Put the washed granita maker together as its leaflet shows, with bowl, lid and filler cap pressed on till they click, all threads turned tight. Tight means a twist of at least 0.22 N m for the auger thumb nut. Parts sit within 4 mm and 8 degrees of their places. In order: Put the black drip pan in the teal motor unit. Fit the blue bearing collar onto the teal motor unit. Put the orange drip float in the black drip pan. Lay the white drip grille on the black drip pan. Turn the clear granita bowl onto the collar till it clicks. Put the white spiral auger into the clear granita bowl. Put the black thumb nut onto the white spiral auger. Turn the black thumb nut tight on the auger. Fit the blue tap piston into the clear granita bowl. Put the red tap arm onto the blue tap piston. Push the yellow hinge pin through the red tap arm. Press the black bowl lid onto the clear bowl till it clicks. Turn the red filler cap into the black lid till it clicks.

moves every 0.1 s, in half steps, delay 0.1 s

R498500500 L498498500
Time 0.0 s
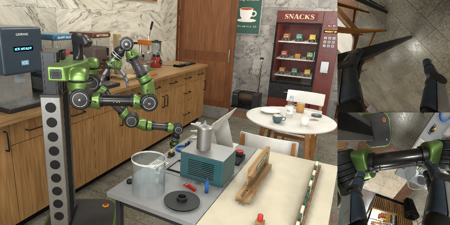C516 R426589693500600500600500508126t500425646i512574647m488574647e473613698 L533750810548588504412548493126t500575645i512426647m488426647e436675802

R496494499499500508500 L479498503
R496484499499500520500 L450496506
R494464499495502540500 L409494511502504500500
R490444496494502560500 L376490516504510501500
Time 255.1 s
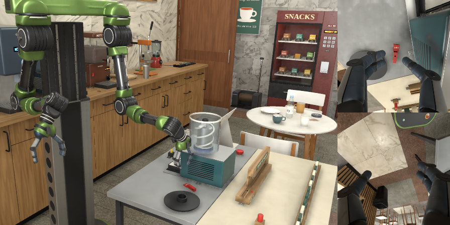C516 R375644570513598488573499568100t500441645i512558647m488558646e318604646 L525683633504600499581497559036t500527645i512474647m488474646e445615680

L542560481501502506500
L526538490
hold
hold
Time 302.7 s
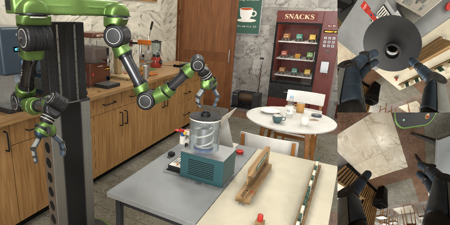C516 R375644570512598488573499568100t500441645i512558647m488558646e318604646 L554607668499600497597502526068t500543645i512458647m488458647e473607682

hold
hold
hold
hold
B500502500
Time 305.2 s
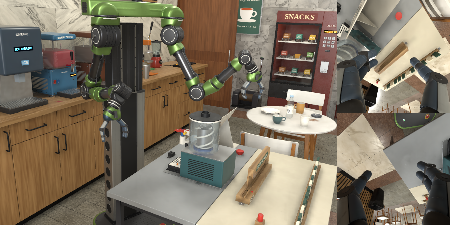C516 R434643632511598486580500559100t500441645i512558647m488558646e387604715 L624605710498600497599502515072t500546646i512456647m488456646e547605731

B500515497
hold
hold
hold
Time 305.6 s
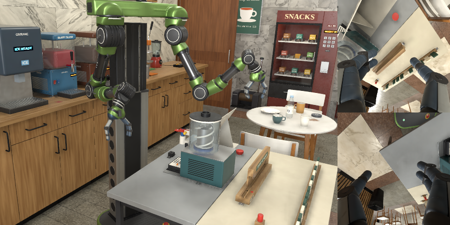C516 R439643637511598486581500559100t500441645i512558647m488558646e392604720 L629605712498600497599502514072t500546646i512456647m488456646e552605734

L494522509500484500500 B500501500
L496552522500468500500
L496586536500448500500
L495604542502436500500
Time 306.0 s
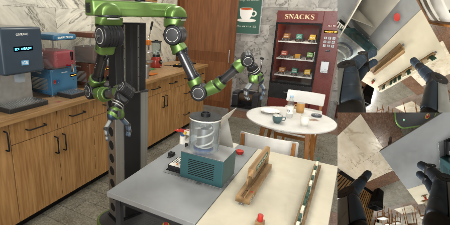C516 R439644636511598486581499559100t500441645i512558647m488558646e392604719 L628609713498600497597502524072t500546646i512456647m488456646e551606735

L491614543502428500500
L489618543502424500500
L489620543502422498500
L489620545502422498500
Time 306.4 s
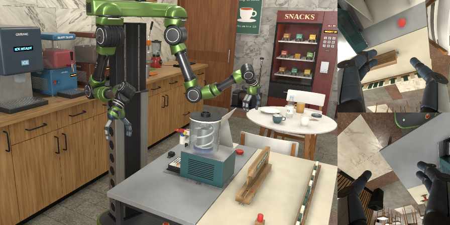C516 R439644637511598486581499559100t500441645i512558647m488558646e392604719 L628628721498600497579503561072t500546646i512456647m488456646e543610738

L490622547502422498500
L490622547502424500500
L492622547502424500500
L491622545502424500500
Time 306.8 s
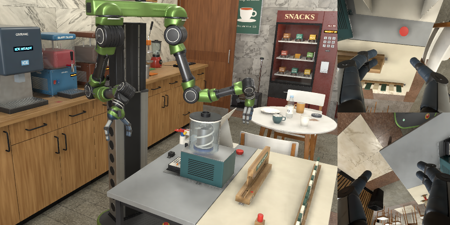C516 R439644637511598486581499559100t500441645i512558647m488558646e392604719 L627646727500600498550502587072t500546646i512456647m488456646e539612741

L491622545502422500500
L491620545502422500500
L491618545502422500500
L491618545502424500500
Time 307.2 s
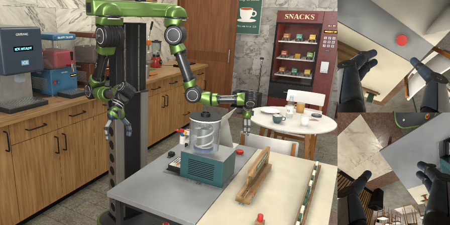C516 R439644637511598486581499559100t500441645i512558647m488558646e392604719 L625669735500600498502502600072t500546646i512456647m488456646e541611742

L491608541502430498500
L492596537502438498500
L493576529502450500500
L494558523502462500500
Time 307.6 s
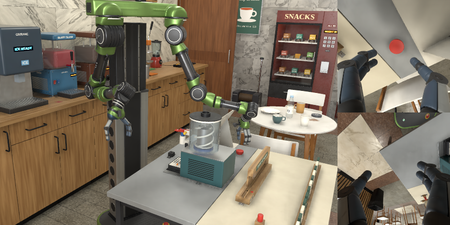C516 R439644637511598486581499559100t500441645i512558647m488558646e392604719 L624688742500600500463500593072t500546646i512456647m488456646e548608743

L496534513500476500500
hold
hold
L498498502
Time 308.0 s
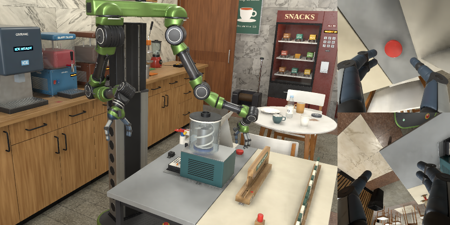C516 R439644637511598486581499559100t500441645i512558647m488558646e392604719 L624694744500600500451500587072t500546646i512456647m488456646e554606743

hold
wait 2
L492514497t500495500i500505500m500505500
L489530494
L487544494i500505500m500505500
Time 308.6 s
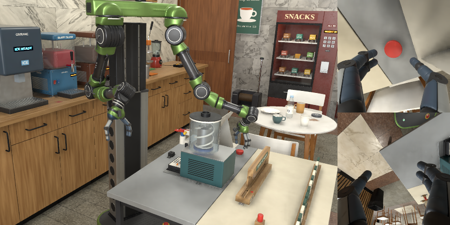C516 R439644637511598486581499559100t500441645i512558647m488558646e392604719 L624694744500600500451500587071t500545646i512457647m488457646e554606743

L491546494t500499500i500501500m500501500
L494544497t500491499i500507500m500507500
L496538499t500497500i500502500m500502500
L498524500t500490498i500508499m500508499
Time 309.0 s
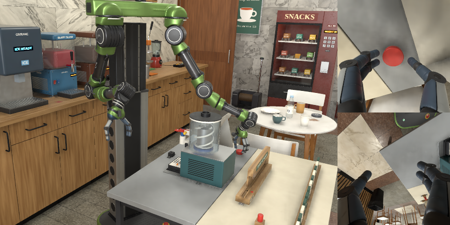C516 R439644637511598486581499559100t500441645i512558647m488558646e392604719 L622703743500600500451500587058t500538645i512463647m488463647e557604742

Lt500502500i500499500m500499500
L498502500500498498500
Lt500497501i500504501m500503501
Lt500492500i500508500m500508500
